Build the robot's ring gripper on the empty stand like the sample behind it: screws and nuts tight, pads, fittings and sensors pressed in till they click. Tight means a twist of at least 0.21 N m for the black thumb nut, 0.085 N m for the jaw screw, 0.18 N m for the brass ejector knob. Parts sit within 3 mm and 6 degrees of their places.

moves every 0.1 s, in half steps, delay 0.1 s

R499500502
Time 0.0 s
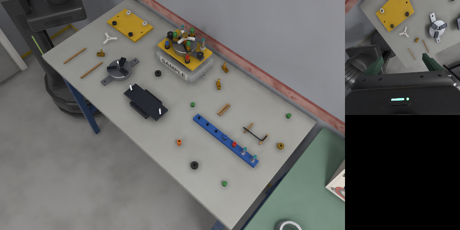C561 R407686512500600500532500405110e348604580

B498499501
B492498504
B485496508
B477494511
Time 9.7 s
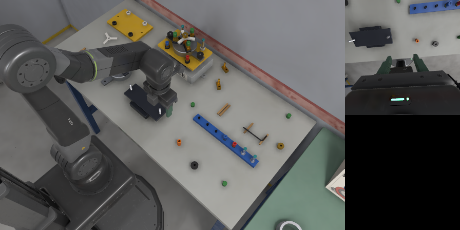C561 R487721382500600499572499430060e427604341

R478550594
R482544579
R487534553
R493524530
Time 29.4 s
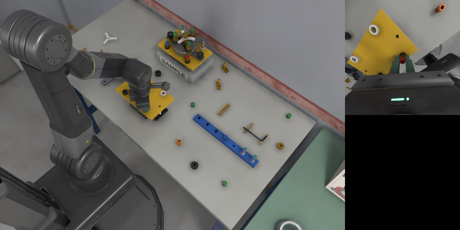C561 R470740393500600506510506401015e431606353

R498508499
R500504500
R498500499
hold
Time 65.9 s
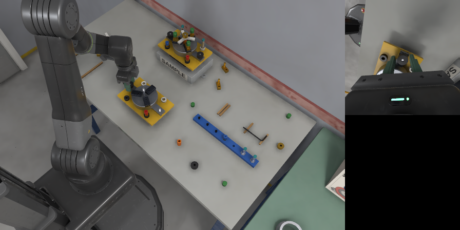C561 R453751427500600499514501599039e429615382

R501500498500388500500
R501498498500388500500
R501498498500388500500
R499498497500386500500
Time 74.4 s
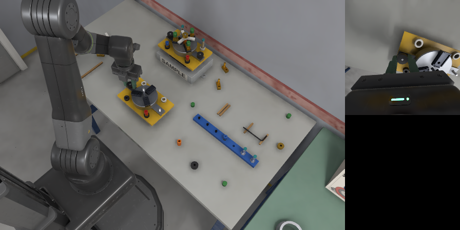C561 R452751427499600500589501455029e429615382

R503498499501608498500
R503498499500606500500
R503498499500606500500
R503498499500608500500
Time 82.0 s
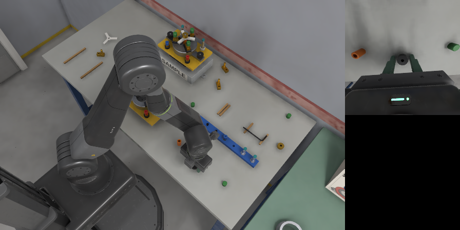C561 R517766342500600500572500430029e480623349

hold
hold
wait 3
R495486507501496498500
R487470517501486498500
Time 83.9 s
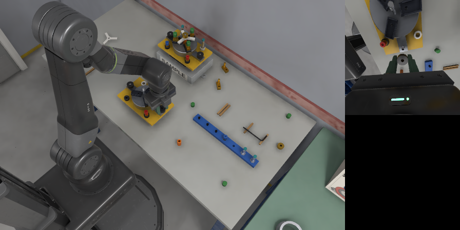C561 R486744394501600500575500566028e442610362

R493506514502488501500
hold
hold
R499500497500500500500
hold
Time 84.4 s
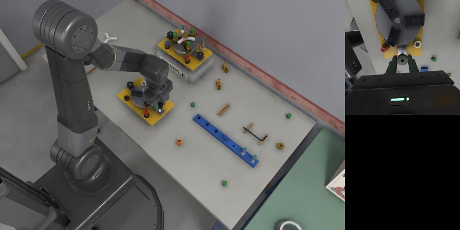C561 R484744397500600500570500572028e442610364

hold
hold
R501500498
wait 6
R499506497
R499514497
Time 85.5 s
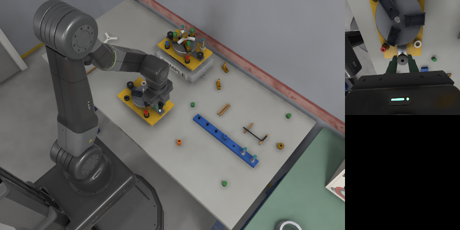C561 R484745397500600500570500572028e442610365

R499518497
R500520500
R500520500
R500518500
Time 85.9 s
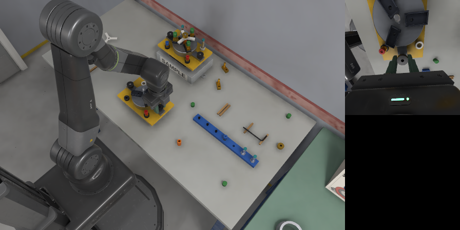C561 R484749397500600500570500572028e444612367

hold
R501502498
hold
hold
R501502498500548500500
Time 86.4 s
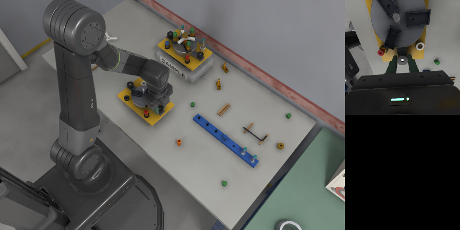C561 R484750397500600500570500572028e445613369

R501502498500596500500
R501502498500616500500
R501502498500618500500
R501502498500618500500
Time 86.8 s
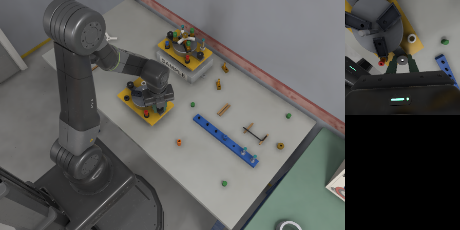C561 R484751397500600500599500514028e445613369

R501502498500618500500
R501502498500618500500
R501502498500618500500
R501502498500618500500
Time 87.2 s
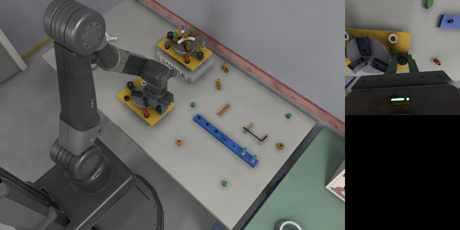C561 R484751397500600500575500433028e445613369

R501502498500620500500
R501502498500620500500
R501502498500618500500
R501502498500618500500
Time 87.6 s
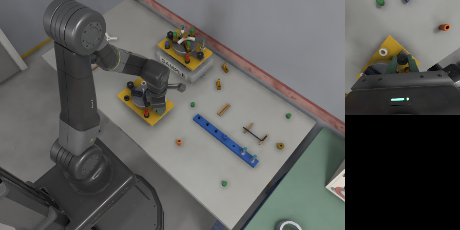C561 R484751397500600500497500400028e445613369

R501502498500618500500
R501500498500618500500
R501500498500618500500
R501500498500620500500
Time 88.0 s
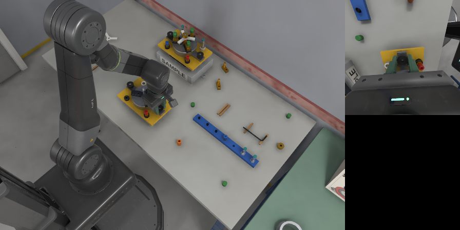C561 R484751397500600500422500437028e445613369

R501500498500620500500
R501500498500618500500
R501500498500610500500
R501500498500570500500
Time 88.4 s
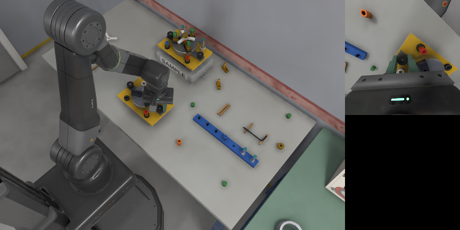C561 R484751397500600500402500519028e445613369

hold
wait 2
R501500498500500500510
hold
hold
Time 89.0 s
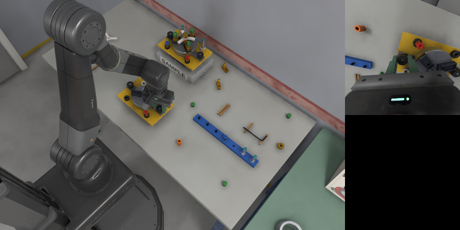C561 R484751397500600500408500539028e445613369

hold
R498500499500476500500
R498500499500430500500
R500498500500398500500
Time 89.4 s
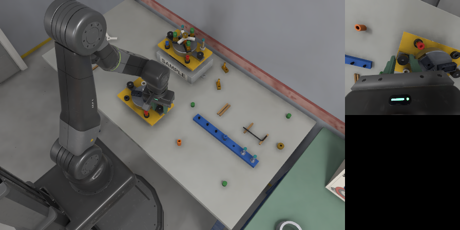C561 R484751397500600500406500533038e445613369

R500498500500388500500
R498500499500388500500
R498500499500388500500
R501498498500388500500
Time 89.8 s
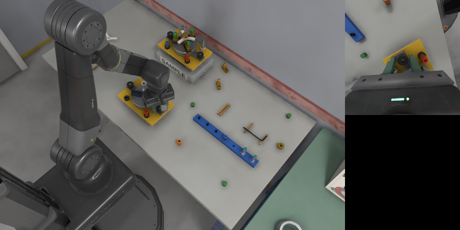C561 R484751397500600500410500456038e445613370

R501498498500388500500
R498500499500388500500
R498500499500386500500
R498500499500386500500
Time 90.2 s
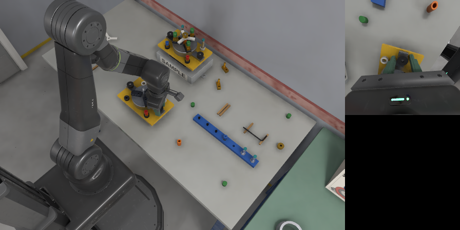C561 R484751397500600500472500404038e445613370

R501498498500388500500
R501498498500388500500
R498500499500388500500
R498500499500388500500
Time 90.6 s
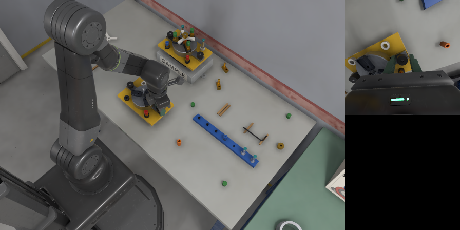C561 R484751397500600500553500415038e445613369

R498500499500386500500
R501498498500386500500
R501498498500388500500
R500500500500388500500
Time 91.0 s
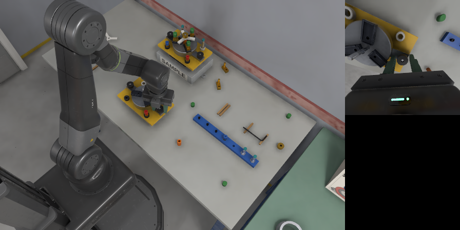C561 R484751397500600500599500483038e445613369

R498500499500388500500
R498500499500388500500
R499498497500386500500
R499498497500386500500
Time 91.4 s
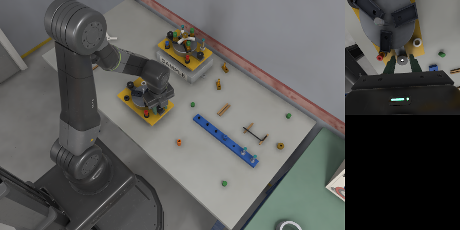C561 R484751397500600500579500561038e445613370

R500498500500388500500
R500500500500388500500
R498500499500388500500
R499500497500388500500
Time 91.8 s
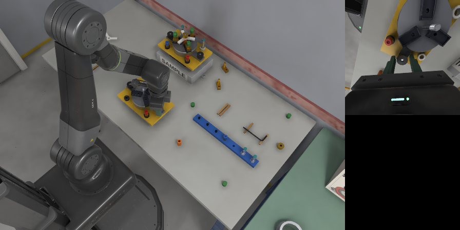C561 R484751397500600500507500600038e445613370

R501498498500388500500
R501498498502412501462
R498500499502456501500
R498500499
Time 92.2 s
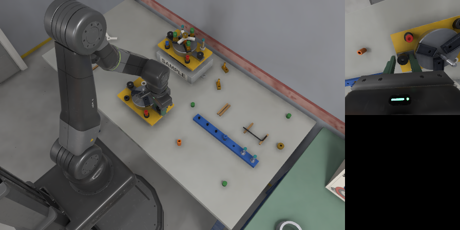C561 R484751397500600500436500577038e445613370

hold
hold
hold
R501498498500524500500
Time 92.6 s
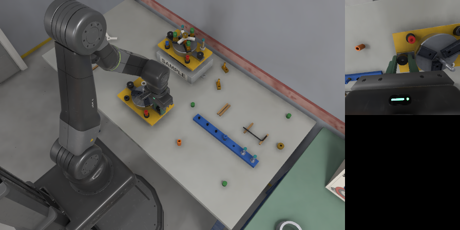C561 R484751397500600500432500573029e445613370

R501498498501570498500
R501498498501602498500
R501498498500612500500
R501498498500612500500
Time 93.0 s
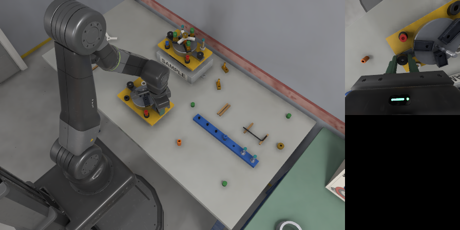C561 R484751397500600500469500595029e445613369

R501498498498612499500
R501498498498612499500
R501498498500614500500
R501498498500614500500
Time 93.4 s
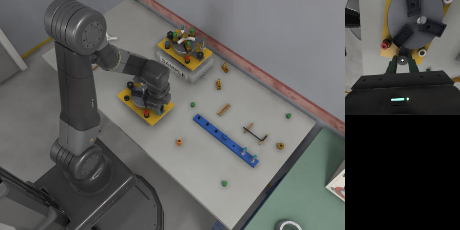C561 R484751397500600500550500587029e445613370

R501498498500612500500
R500498500500612500500
R500498500500612500500
R500498500500612500500
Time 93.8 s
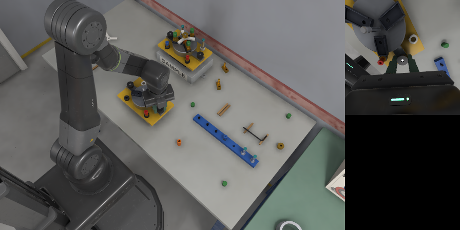C561 R484751397500600500598500521029e445613370

R501498498500614500500
R501498498500614500500
R501498498500612500500
R501498498500612500500
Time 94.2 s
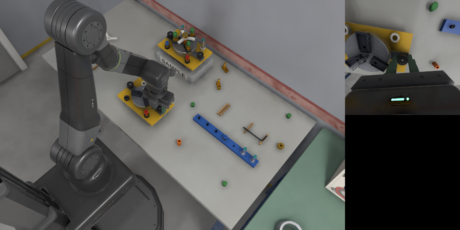C561 R484751397500600500581500441029e445613370

R501498498500614500500
R501498498500614500500
R501498498500612500500
R501498498500612500500
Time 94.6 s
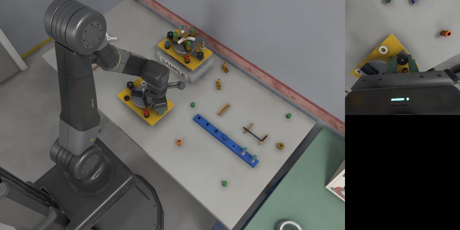C561 R484751397500600500510500401028e445613370

R501496498500612500500
R501496498500614500500
R501496498500614500500
R501496498500612500500
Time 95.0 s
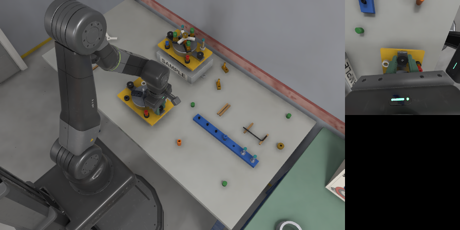C561 R484751397500600500433500426028e445613370

R501496498500612500500
R501496498500614500500
R501496498500614500500
R501496498500588500500
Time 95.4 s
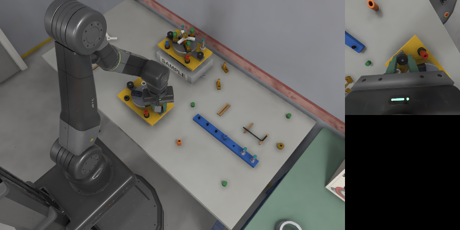C561 R484751397500600500400500500028e445613370

R501496498500542500500
hold
hold
R501496498500500500510
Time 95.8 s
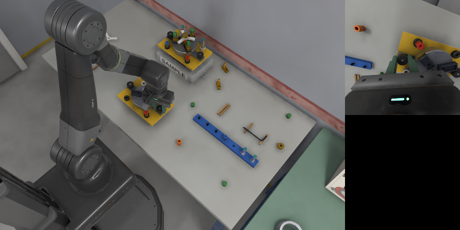C561 R484751397500600500408500539028e445613370

hold
hold
hold
hold
hold
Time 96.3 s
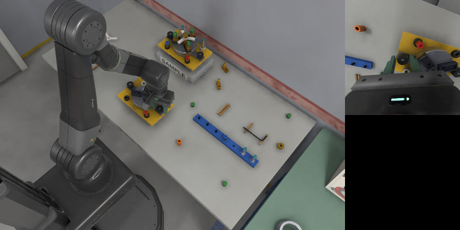C561 R484751397500600500408500539038e445613370

R498500499500492500500
R498500499500454500500
R498500499500412500500
R499498497500390500500
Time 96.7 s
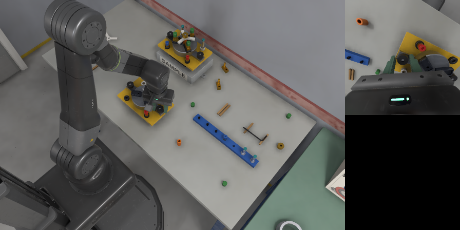C561 R484751397500600500402500517038e445613370

R499498497500386500500
R498500499500388500500
R500500500500388500500
R500500500500388500500
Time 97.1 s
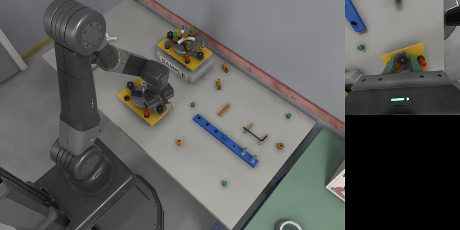C561 R484751397500600500421500439038e445613369

R501498498500388500500
R498498499500386500500
R498498499500386500500
R498500499500388500500
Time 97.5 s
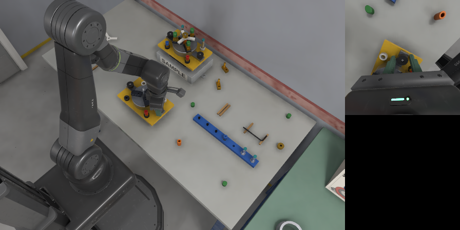C561 R484751397500600500493500400038e445613369

R501500498500388500500
R501500498500388500500
R498498499500388500500
R498498499500386500500
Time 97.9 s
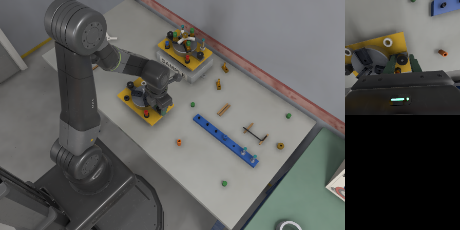C561 R484751397500600500569500428038e445613369

R498498499500386500500
R501500498500388500500
R501500498500388500500
R499500497500388500500
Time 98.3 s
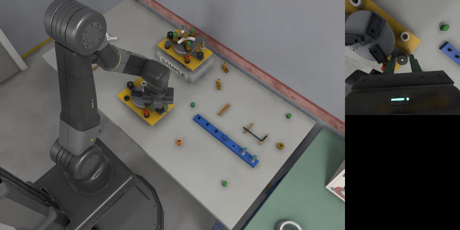C561 R484751397499600500600501503038e445613369

R498498499501388498500
R498498499501386498500
R498500499500386500500
R501500498500388500500
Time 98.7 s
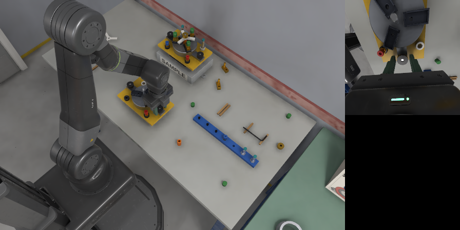C561 R484751397500600500564500577038e445613369

R501500498500388500500
R498498499500388500500
R498498499500388500500
R500498500500388500500
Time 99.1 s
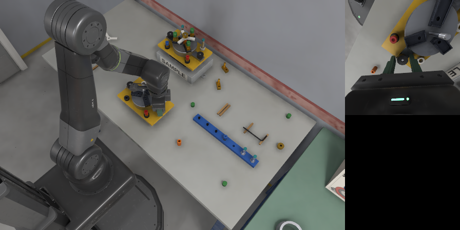C561 R484751397500600500486500599038e445613370

R501500498500394500462
R499500497500432500500
hold
hold
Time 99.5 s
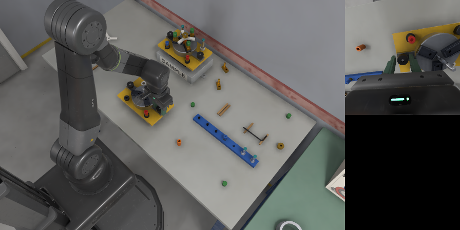C561 R484751397500600500432500573030e445613370

hold
hold
R500498500500508500500
R501498498500546500500
R501498498500588500500
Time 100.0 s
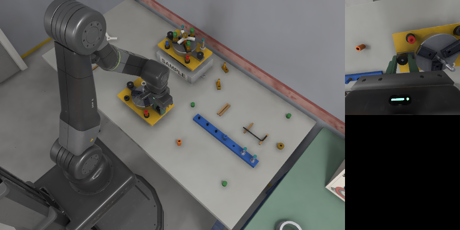C561 R484751397500600499433500575029e445613370

R501498498500610500500
R501498498500614500500
R501498498501614498500
R501498498501614498500
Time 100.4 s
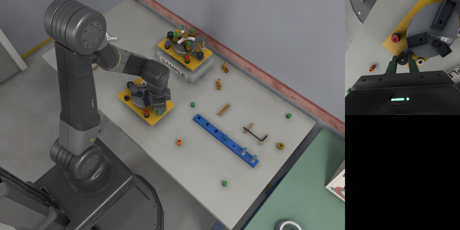C561 R484751397500600500500500600029e445613370

R501498498500614500500
R501498498500612500500
R501498498500612500500
R501498498500614500500
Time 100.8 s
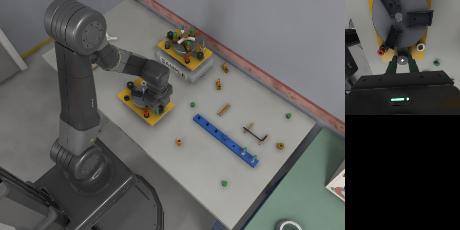C561 R484751397500600500574500567029e445613370

R501498498500614500500
R501498498500612500500
R501498498500612500500
R501498498500612500500
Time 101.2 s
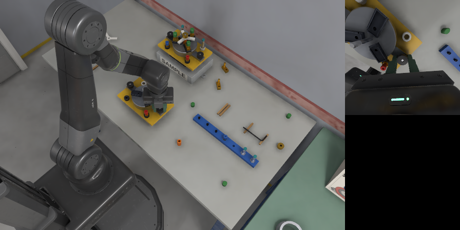C561 R484751397500600500599500489029e445613370

R501498498500612500500
R501498498500614500500
R501498498500614500500
R501498498500612500500
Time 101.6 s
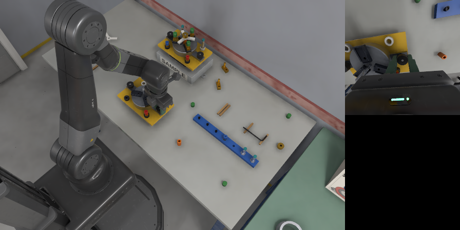C561 R484751397500600500559500419029e445613370

R501498498500612500500
R501498498500612500500
R501498498500612500500
R501498498500614500500
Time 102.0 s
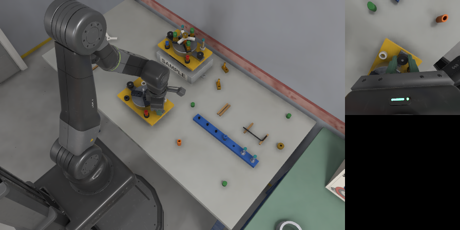C561 R484751397500600501479501402029e445613370

R501496498500614500500
R501496498500612500500
R501496498500612500500
R501496498500612500500
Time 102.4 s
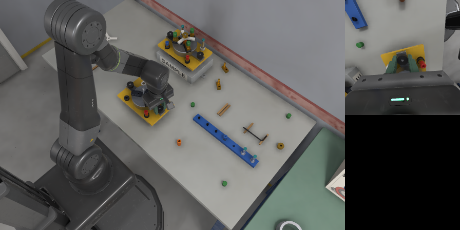C561 R484751397500600500413501450029e445613370

R501496498500612500500
R500496500500606500500
R500496500500568500500
hold
